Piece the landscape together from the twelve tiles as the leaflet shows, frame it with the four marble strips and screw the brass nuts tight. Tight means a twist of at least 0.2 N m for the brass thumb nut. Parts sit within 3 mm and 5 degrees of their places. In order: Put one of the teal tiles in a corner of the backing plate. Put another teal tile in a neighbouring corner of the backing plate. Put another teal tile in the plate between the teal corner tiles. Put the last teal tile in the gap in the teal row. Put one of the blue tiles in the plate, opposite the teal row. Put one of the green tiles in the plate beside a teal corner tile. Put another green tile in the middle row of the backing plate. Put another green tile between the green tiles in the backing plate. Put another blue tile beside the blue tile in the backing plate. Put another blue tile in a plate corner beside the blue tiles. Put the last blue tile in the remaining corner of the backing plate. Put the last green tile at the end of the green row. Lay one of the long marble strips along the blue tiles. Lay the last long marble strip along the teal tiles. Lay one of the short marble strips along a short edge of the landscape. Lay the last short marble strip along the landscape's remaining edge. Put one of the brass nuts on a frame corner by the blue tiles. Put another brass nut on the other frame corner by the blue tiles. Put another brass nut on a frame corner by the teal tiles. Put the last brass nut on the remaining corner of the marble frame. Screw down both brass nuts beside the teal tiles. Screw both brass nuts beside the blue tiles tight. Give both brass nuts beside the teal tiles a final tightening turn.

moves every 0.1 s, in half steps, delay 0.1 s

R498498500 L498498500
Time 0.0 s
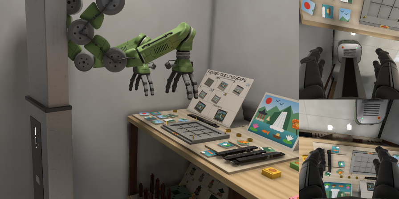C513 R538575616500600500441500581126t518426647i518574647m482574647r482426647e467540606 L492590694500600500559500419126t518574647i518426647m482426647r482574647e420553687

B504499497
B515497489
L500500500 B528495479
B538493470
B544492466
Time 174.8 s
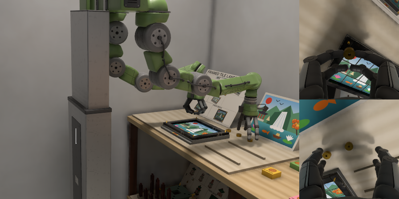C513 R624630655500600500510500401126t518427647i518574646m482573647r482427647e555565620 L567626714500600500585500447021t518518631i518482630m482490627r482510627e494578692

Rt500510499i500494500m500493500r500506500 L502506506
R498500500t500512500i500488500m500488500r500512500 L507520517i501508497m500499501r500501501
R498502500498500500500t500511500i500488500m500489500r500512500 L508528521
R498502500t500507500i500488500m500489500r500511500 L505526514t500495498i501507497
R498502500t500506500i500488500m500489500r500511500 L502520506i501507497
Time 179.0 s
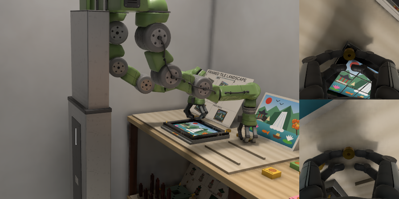C513 R624643655500600500510500401022t518480629i518518628m482518628r482483628e556569620 L568634717500600500585500447025t518521631i518480631m482487628r482513628e495580694

Rt500507498i500492498m500495499r500505499 Lm500488502r500512502
Rt500507498i500491498 Li500496500m500490502r500510502
Rt500508498i500490497m500497500r500503500 Lr500506501
Rt500508497i500489495
hold
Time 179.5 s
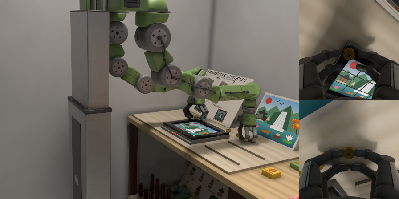C513 R624642655500600500510500401020t518482630i518518630m482509626r482491626e556569620 L568634717500600500585500447039t518528631i518473631m482474630r482525630e495580694

Rt500507497i500490496r500500501
Rt500506497i500491496m500501501r500499501 Lt501499500
R498490498t500505498i500492497m500502502r500498502 L498488500
R498474498t500504498i500493497m500503502r500497501 L498466500
R496448502i500494497m500504501r500497501 L489450517500488500500
R488424503t500503498i500495498m500503501r500497501 L472444546500470500500
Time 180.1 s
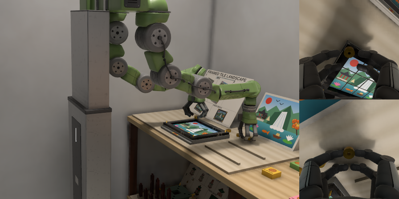C513 R624639655500600500510500401020t518482631i518518630m482510628r482490628e555568620 L568629718501600500585500448038t519527631i518473631m482474630r482527630e495579694

R469418510500504500500m500503501r500497501 L456456575500452502500
R440430519500508500500t500504498i500494497m500501500r500499500 L448474596500440502500
R415454530500510500500t500505498i500492497m500498500r500501500 L444490604500436502500
R403478535500512502500t500506497i500490495m500496498r500504498 L444494604500436500500
R401496533498512502500t500507497i500489495m500496498r500504498 L449496592502444500500
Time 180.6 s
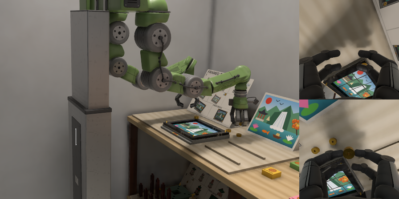C513 R611623659502600501505501400021t518482630i518518630m482512628r482488628e546567619 L556622740500600500600500494038t519527631i518473631m482474630r482527630e492577701

R407504531498512502500 L460496571502456500500
R428512525500508502500i500491496r500501500 L475496542502472500500
R455518515500506502500t500506497m500500501 L489496517502488502500
R478518504i500492497m500501501r500499501 L498498502
Rt500505498i500493497m500502501r500498501 L502498498500500500500
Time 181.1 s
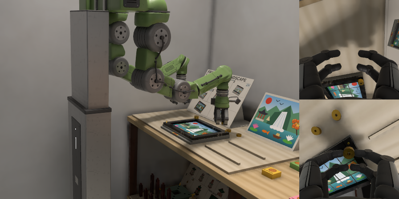C513 R592625666501600500496500400020t518482631i518518630m482509627r482491627e533573617 L549621754500600500597500523038t519527631i518473631m482474630r482527630e490577707

Rm500502501r500497501
Rt501504498i500494497m500503501 L498498498
Ri500494498r500498501
hold
R500502498i500493497m500499500
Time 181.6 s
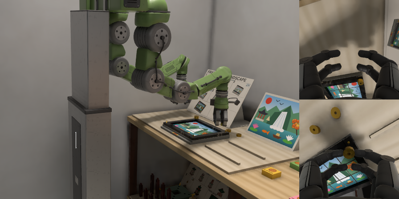C513 R592626666501600500496500400021t519482631i518518631m482512628r482488628e532573617 L549621754500600500597500523038t519527631i518473631m482474630r482527630e490577707

R508514499i500492496r500501499e508494503 Le502502502
R516526497502500502500t499505498i500491496m500498499r500502499
R514528497
R506522496t500506497
R500516498
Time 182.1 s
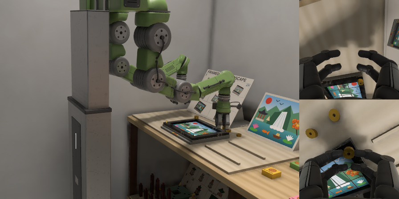C513 R595631666499600500496500400020t518481631i518518630m482511628r482489628e534573618 L549621754500600500597500523038t519527631i518473631m482474630r482527630e490577707

R498512498
R498510498
hold
Rm500499500r500501500
Ri500491496
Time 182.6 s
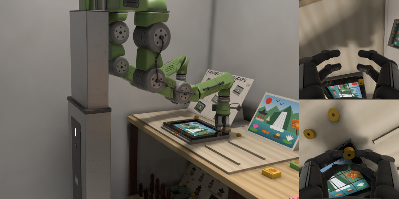C513 R595633666500600500496500400020t519482629i518518630m482510627r482490627e534574618 L549621754500600500597500523038t519527631i518473631m482474630r482527630e490577707

R498502496
R498486498
R496468498
R488464497
R480474496t500505498i500492497m500501500r500499500
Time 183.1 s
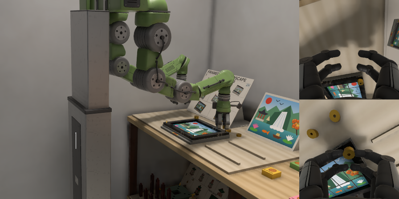C513 R595629665500600500496500400020t519482630i518518630m482510627r482491627e534573618 L549621754500600500597500523038t519527631i518473631m482474630r482527630e490577707

R484488499i500493498m500502501r500498501
R492496499498500500500t500504499
Ri500494498m500502501r500498501
hold
R502500498500500502500
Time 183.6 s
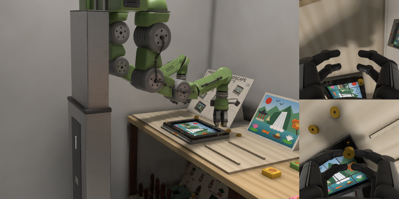C513 R592627665500600500496500400021t519482631i518518630m482512628r482489628e532572617 L549621754500600500597500523038t519527631i518473631m482474630r482527630e490577707

R510512499501500514500
R518522499502500524500
R518520501502500520500
R510518501501500510500
R500514498
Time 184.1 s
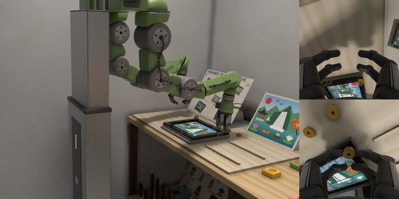C513 R595631666486599500496500400021t519482631i518518631m482512628r482488628e540570620 L549621754500600500597500523038t519527631i518473631m482474630r482527630e490577707

R496512496
Rt500504498i501493497
hold
Ri501492496m500499499r500501499
Rt500505497i501491496
